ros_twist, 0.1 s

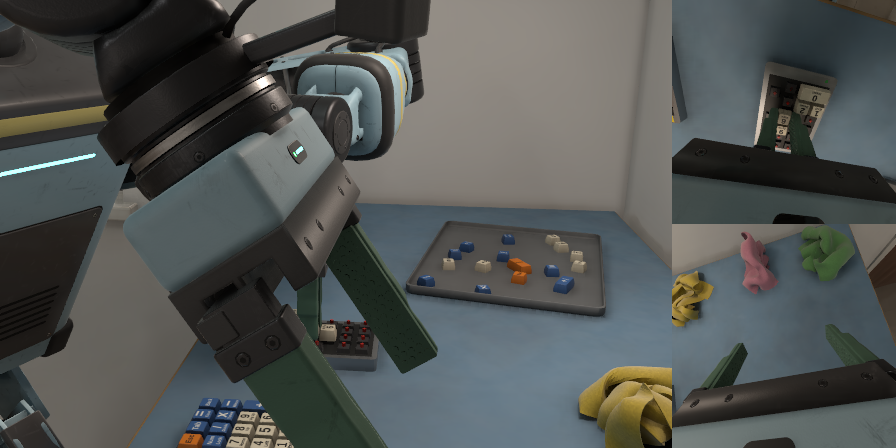R 690 -207 209, 52 22 -83, 39 -92 1, 110. L 402 163 36, 0 0 -100, -43 90 0, 17. Base. Camera 805 -443 363, -50 82 -28, 85 52 1

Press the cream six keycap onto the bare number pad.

right_twist: {linear: {x: 0.000, y: 0.000, z: 0.000}, angular: {x: 0.00, y: 0.00, z: 0.00}}
right_gripper: {position: 0.110}
left_twist: {linear: {x: 0.000, y: 0.000, z: 0.000}, angular: {x: 0.00, y: 0.00, z: 0.00}}
left_gripper: {position: 0.032}
cmd_vel: {linear: {x: 0.000, y: 0.000}, angular: {z: 0.00}}
